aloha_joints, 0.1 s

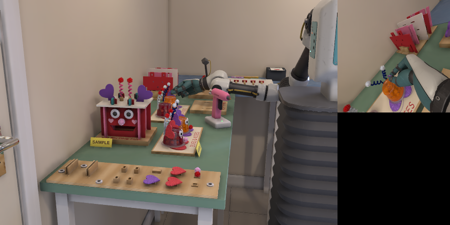R joints 9 30 89 14 -27 96, 597 -419 78, 79 49 -36, 50 -86 -7, 0, tips 14 37 125, 17 51 126, 6 44 71, -10 41 64, -21 39 57. Torso joints 360. Base. Camera 293 1202 434, 19 -95 -27, -98 -20 0
[0.153, 0.523, 1.556, 0.249, -0.463, 1.678, 0.00, 0.014, 0.037, 0.125, 0.017, 0.051, 0.126, 0.006, 0.044, 0.071, -0.010, 0.041, 0.064, -0.021, 0.039, 0.057, 0.360, 0.000, 0.000, 0.000]

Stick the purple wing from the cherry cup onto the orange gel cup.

[0.156, 0.521, 1.554, 0.251, -0.464, 1.674, 0.01, 0.015, 0.043, 0.124, 0.017, 0.053, 0.125, 0.007, 0.044, 0.071, -0.010, 0.041, 0.064, -0.021, 0.039, 0.057, 0.360, 0.000, 0.000, 0.000]
